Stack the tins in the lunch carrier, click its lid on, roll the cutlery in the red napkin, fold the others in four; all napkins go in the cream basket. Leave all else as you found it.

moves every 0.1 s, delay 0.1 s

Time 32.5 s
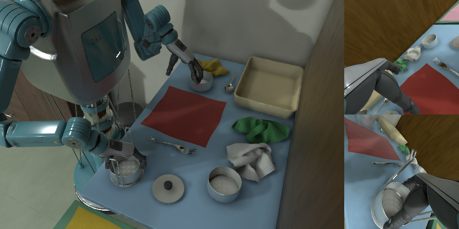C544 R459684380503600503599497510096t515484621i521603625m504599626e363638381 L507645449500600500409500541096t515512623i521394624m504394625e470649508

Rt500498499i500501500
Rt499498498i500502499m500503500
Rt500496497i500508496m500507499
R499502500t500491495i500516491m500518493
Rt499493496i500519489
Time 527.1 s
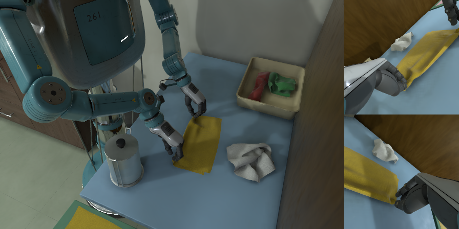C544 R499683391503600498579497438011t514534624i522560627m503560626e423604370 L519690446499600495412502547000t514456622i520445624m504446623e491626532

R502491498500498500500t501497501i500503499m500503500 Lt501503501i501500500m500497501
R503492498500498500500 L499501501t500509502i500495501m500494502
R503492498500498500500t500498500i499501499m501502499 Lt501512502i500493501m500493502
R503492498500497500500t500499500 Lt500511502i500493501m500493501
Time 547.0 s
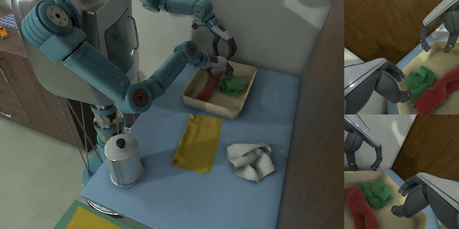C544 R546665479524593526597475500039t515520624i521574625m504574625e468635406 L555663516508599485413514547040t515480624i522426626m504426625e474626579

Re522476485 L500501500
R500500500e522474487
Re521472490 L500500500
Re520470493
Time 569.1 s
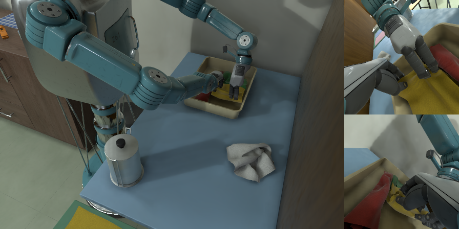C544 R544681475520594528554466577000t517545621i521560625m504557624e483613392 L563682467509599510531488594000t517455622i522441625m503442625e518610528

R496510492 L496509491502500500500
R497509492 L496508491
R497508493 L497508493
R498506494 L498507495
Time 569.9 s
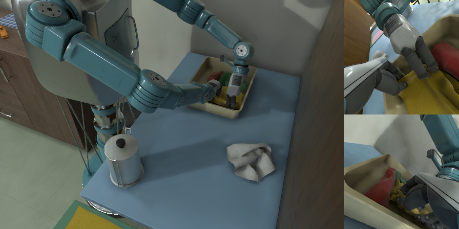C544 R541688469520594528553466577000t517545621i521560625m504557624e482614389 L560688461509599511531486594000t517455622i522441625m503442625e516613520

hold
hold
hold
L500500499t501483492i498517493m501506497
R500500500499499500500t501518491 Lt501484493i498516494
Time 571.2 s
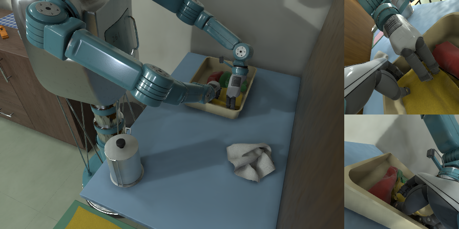C544 R541689468517595525553470579020t515529624i521563626m504564625e485609390 L560688459508599507530490595018t515470624i521437625m504437625e516614521

R498496494498500502500m500501500 L498494498495500502500m500498500
R497496494497500501500i500501500 L498493497494500502500
R497496494497500501500 L498494497494501502500
R497496494498500502500 L499494497495501501500
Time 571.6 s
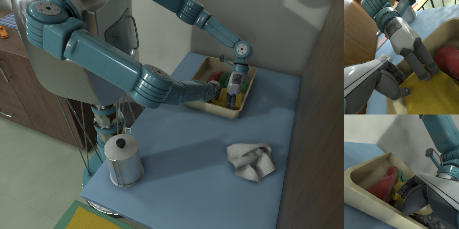C544 R540687466515596522554473580020t515529624i521564625m504565625e484609388 L559686458506600500531498595021t515471625i521435625m504435625e515614522

R498493494498500502500 L499493496496500501500
R498493495497500502500t500499500i500501500m500501500 L498492496497500501500
R498491495497500502500 L497492495498500501500
R498490496497500502500t500498500 L497492494498500501500t500501500i500499500m500499500
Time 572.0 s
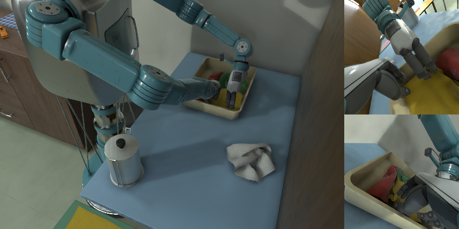C544 R539685463512598518554478581021t515529624i521565625m504565625e484607385 L558683456504600495531503595021t515471625i521435625m504435625e515615524

R498489496498501502500t500499500 L497491494498500501500
R498488496498501502500t500499500i500501500m500501500 L498489495498499501500t500502500i500499500m500498500
R498483496498503502500 L500485499499496500500i500499500m500499500e504493514
R498478497498506502500t500499500i500502500m500502500 L501480504500493500500i500498500m500499500e505490522
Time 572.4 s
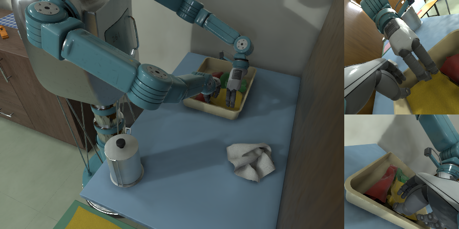C544 R538680461510598515556482581023t515528624i521566625m504566625e484604382 L557679454503600492530506595023t515472625i521434625m504434625e516614525

R498475497498508501500 L501477508500491500500t500501500m500499500e503490526
R498475496498509501500t500499500 L503476510499489500500t500501500
R499480495499509501500t500499500 L504482513499487501500
R499486494500509501500t500499500 L505488517498486501500t500501500m500499500
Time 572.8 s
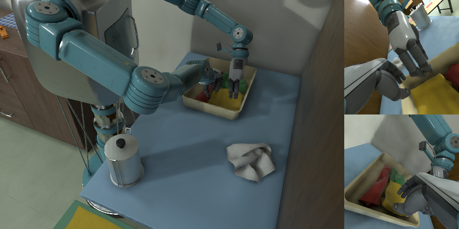C544 R537669459509599511566486574026t515527624i521567625m504568625e482603377 L558669458505600493516507599026t515473624i521432625m504433626e517610536

R499490493501509501500 L506492520498485500500
R499492493501508501500t500499500i500501500m500501500 L507493521498485500500t500501500i500499500
R499493493501508501500 L507494521498485501500
R499493493500509500500t500499500 L507494521497484501500t500501500m500499500
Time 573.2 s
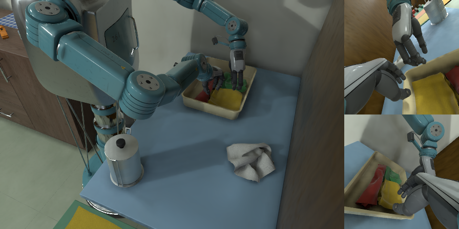C544 R536664456509599511576486564027t515526624i521568625m504568625e479605373 L561665467506599491491510599027t515474624i521432626m504432626e514608550

R500492492500509500500 L507494521497484500500
R499492493501508501500t500499500i500501500m500501500 L506494521498485500500t500501500
R499493493501508501500 L506494521498485501500
R499493492501508500500 L507494521498484501500i500499500e493491520
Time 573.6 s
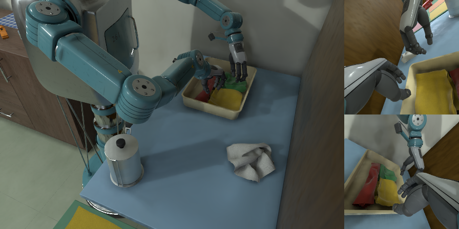C544 R536661453510599510584486553029t515525624i521569625m504569625e477606371 L564662476508599489468513594029t515475624i521431626m504431626e511606560

R499492493501508500500 L507493521498484500500
R499492493500509501500t501499500e499497496 L507493521498484500500t500501500m500499500
R500492492500509501500 L506495521498485501500
R500493493501508500500 L507495520498485501500
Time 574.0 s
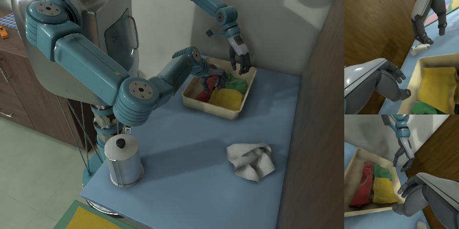C544 R536658450510599510589486543030t515525624i521569625m504569625e476606370 L566660484510599488449515585030t515475624i521431626m504431626e508604566

R499494494501507500500 L505495516498487500500
R499496496500505501500 L504496512499491500500
R500498498 L502498507499496500500
hold
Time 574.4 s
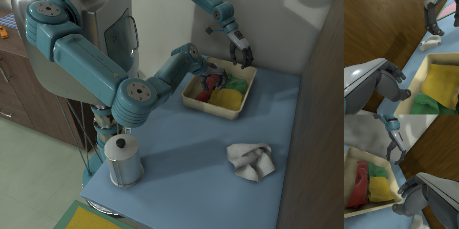C544 R536656448511599510593487535030t515524624i521569625m504569625e475606369 L569658491511599487436517575031t515476624i521431626m504430626e505603571

hold
hold
R501500497500501500500 L500500497
R502500493500502500500t500499500i500501500m500501500 L499500494i500499500
R503502486500504500500 L498499489
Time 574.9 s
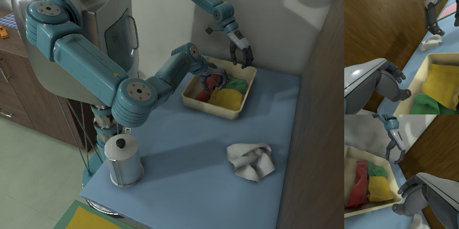C544 R536656446511599509593487534030t515524624i521569625m504569625e475606368 L569658490511598487436517575031t515476624i521430626m504430626e505603571

R504503479500505500500 L497498484500502501500t500501500m500499500
R505503474499507501500 L496498480499502501500
R506503471499508501500 L496498478499502501500
R506504470499508500500 L496498477499502501500
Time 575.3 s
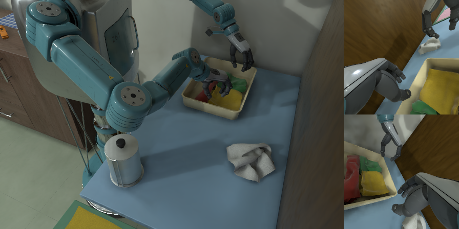C544 R538657436511599508596488525032t515523624i521570625m504570625e471606364 L567657481510599486437517576032t515476624i521430626m504429626e508605566

R506504468499508500500t500499500i500501500m500501500e491496488 L496497476499503500500
R506503469499508501500e492494489 L496497476499503500500t501501500
R507502470499508501500e492496490 L496498477499502501500i500499500
R507503470499508501500e491498491 L496498477499502501500
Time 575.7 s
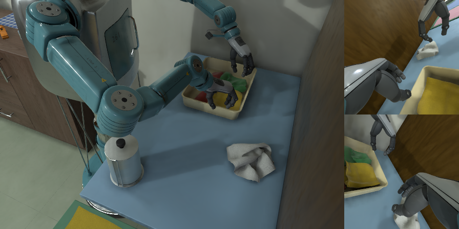C544 R541658423511599505598489513033t515523624i521571625m504571625e467604359 L565656471508598484440518578033t515477624i521429626m504429626e511607560

R506504469499508500500e491498491 L496498477499502501500t500501500m500499500
R506504469499509500500 L496497477498502500500
R506504469499509501500t500499500i500501500m500501500 L496498477498502500500
R507503470499508501500 L496498477499503501500
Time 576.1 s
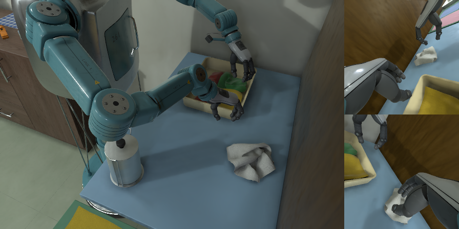C544 R543660411511599503599489502034t515523624i521571625m504571625e464603356 L564655462507598482442519579034t515478624i521429626m504428626e513608555

R507503469499508500500 L496497476499503501500i500499500
R507503469499508500500 L495497476
R506503469499508501500 L496498477499502500500
R506503470499508501500 L496498477499502501500e506498483
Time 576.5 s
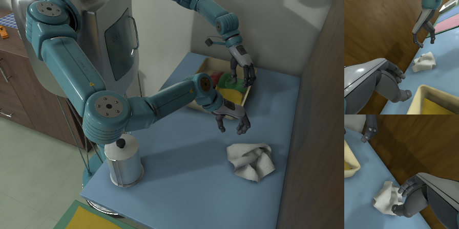C544 R546661397510600500599490490035t515522624i521572625m504572625e461603353 L562654452505598481445519581035t515478624i521428626m504428626e515609548

R506504471499508500500t500499500e497496496 L496498477499502501500t500501500m500499500
R506503472500508500500 L497498479499502500500
R505502476500506500500 L497498482499502500500
R504502484499504500500 L497499488
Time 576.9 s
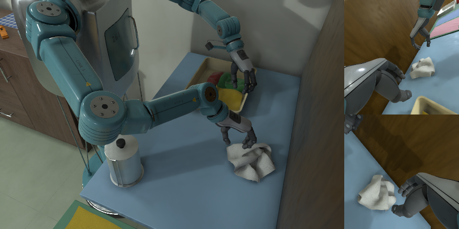C544 R549663384509600499597491478036t515521624i521572625m504572625e460602351 L560653442504598479447520583036t515479624i521428626m504427626e517609539

R502501490499503500500 L498499493499501500500
R501500496
L500500499
hold
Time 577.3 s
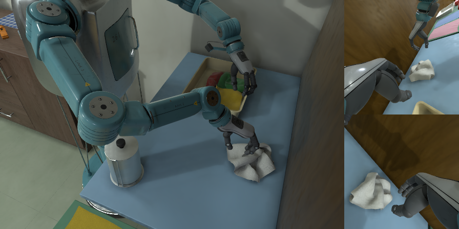C544 R550663381509600498597491476036t515521624i521572625m504572625e459602351 L560653440504597478448521583036t515479624i521428626m504427626e517609537

R500500500
hold
R500502503
R500504506
R500507511500501501500
R499510515500502501500
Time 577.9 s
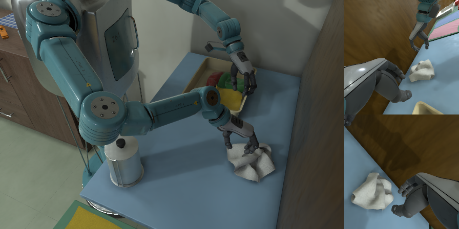C544 R549665384509600498596491475036t515521624i521572625m504572625e461603353 L559653440504597478448521583036t515479624i521428626m504427626e517609537

R499513520500502500500
R499515523500502500500
R499515523500503500500
R499516523500503500500
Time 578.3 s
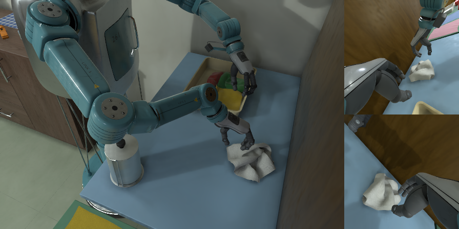C544 R549670392508600497596491472036t515521624i521572625m504572625e463607356 L560653440504597478448521583036t515479624i521428626m504427626e517609537

R499515523500502500500e510509515
R499515523500502500500
R500513521500502500500
R499512518500502500500
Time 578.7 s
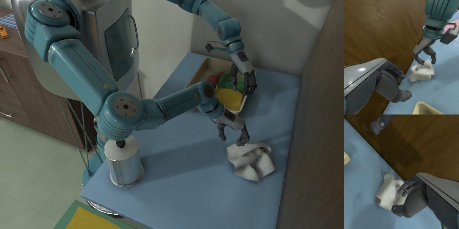C544 R549676401508600497595491469036t515521624i521572625m504572625e467611363 L560653440504597478448521583036t515479624i521428626m504427626e517609537

R499508513
R500505508
hold
R500501501
